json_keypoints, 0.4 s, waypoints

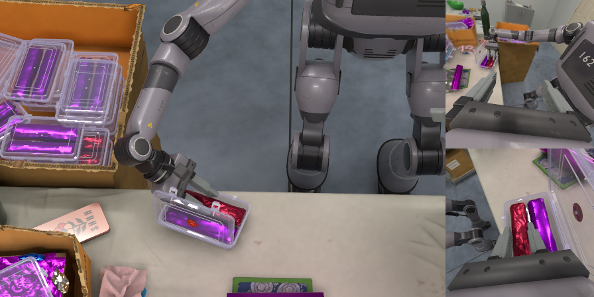R 508 -406 47, 15 70 -70, 95 -30 -10, 33. L 434 37 361, -30 -85 -43, -95 31 4, 94. Camera 1276 -286 1448, -54 -6 -84, -6 100 -3
{"right": {"points": [489.8, -489.9, 131.0, 483.0, -397.8, 49.9, 533.5, -414.1, 44.7]}, "left": {"points": [470.1, 139.0, 412.4, 380.4, 54.7, 362.5, 488.6, 19.0, 358.5]}}

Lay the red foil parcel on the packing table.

{"right": {"points": [489.9, -489.7, 129.1, 481.2, -396.9, 48.3, 534.9, -414.2, 42.5]}, "left": {"points": [470.5, 138.8, 412.2, 380.7, 54.6, 362.3, 488.9, 18.8, 358.2]}}
